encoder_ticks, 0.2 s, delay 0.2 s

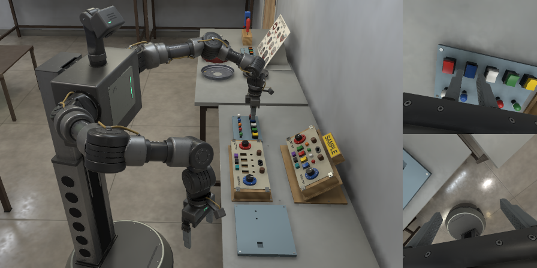R joints 115 46 -125 96 -72 15 -25, 535 -404 179, 0 0 -100, -32 -95 0, 110. L joints 94 44 -126 56 -63 21 -62, 583 541 60, 0 0 -100, 21 -98 0, 27. Torso joints 739. Camera 738 -1207 1069, -20 82 -54, 97 24 0
3351,2574,626,3135,1232,2216,1769,110,3122,2552,611,2682,1327,2283,1339,27,739

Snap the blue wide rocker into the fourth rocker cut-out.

3352,2574,626,3135,1232,2216,1769,110,3096,2544,615,2665,1344,2282,1344,27,739
